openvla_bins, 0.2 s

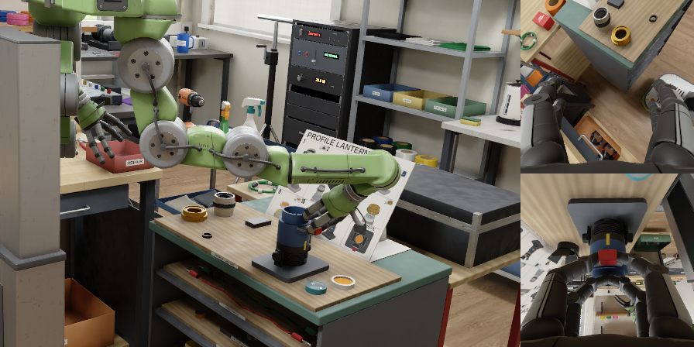R 131 122 1730, -54 52 66, -71 15 -69, 17, tips 18 -16 146, 18 18 146, -18 6 142, -18 -4 142. L -429 -82 2087, 57 77 30, -17 47 -87, 126, tips 18 74 147, 18 -74 147, -18 -74 147, -18 74 147. Base. Camera 744, 8 -96 -28

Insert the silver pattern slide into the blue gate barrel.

126 127 130 129 128 128 6 128 119 133 128 141 136 128 136 133 128 120 134 128 128 128 128 128 128 255 128 128 128 128 128 128 128 128 128 128 128 128 128 128 128
